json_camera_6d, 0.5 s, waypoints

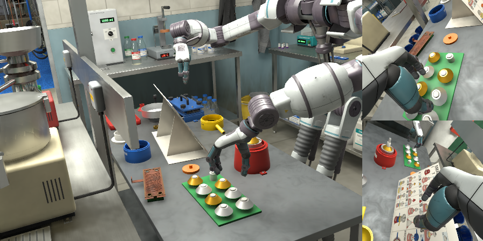R 23 -207 1806, 9 94 34, -11 35 -93, 26, tips 22 26 153, 22 90 155, 9 54 92. L 169 167 1258, 8 94 34, 92 6 -39, 68, tips 21 -14 153, 34 -102 154, 9 -102 154. Base. Camera 716, -9 -94 -34
{"right": {"position": [0.023, -0.207, 1.806], "rotation": [0.990, -0.043, -0.137, -0.114, 0.346, -0.931], "gripper": 0.026, "thumb": [0.022, 0.026, 0.153], "index": [0.022, 0.090, 0.155], "middle": [0.009, 0.054, 0.092]}, "left": {"position": [0.169, 0.167, 1.258], "rotation": [0.388, -0.341, 0.857, 0.918, 0.059, -0.392], "gripper": 0.068, "thumb": [0.021, -0.014, 0.153], "index": [0.034, -0.102, 0.154], "middle": [0.009, -0.102, 0.154]}, "base": [0.000, 0.000, 0.000]}

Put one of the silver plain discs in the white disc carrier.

{"right": {"position": [0.023, -0.206, 1.806], "rotation": [0.990, -0.044, -0.137, -0.114, 0.347, -0.931], "gripper": 0.027, "thumb": [0.022, 0.025, 0.153], "index": [0.022, 0.090, 0.155], "middle": [0.009, 0.054, 0.093]}, "left": {"position": [0.183, 0.252, 1.292], "rotation": [0.388, -0.340, 0.857, 0.918, 0.058, -0.392], "gripper": 0.069, "thumb": [0.021, -0.013, 0.154], "index": [0.034, -0.102, 0.154], "middle": [0.009, -0.103, 0.154]}, "base": [0.000, 0.000, 0.000]}
